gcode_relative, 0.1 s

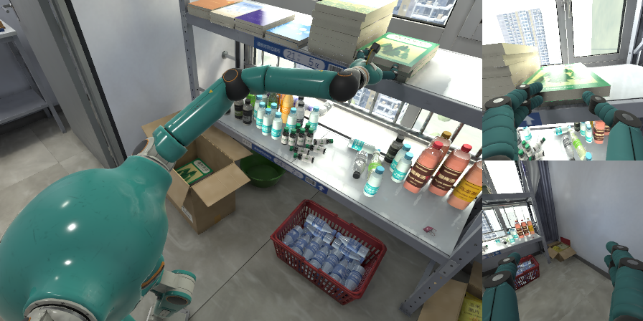R 331 -386 794, 91 41 -7, 40 -91 -9, 126, tips 0 -75 146, 12 74 147, -12 74 147. L 700 558 1154, 55 83 -4, 82 -55 -16, 60, tips 0 39 146, 12 -38 147, -12 -38 147. Base. Camera 430 -320 1511, -12 72 -68, 99 17 0

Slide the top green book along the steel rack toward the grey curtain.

T2 G91 G1 X7.1 Y9.7 Z0.1 A0.0 B0.0 C0.0 S59.9
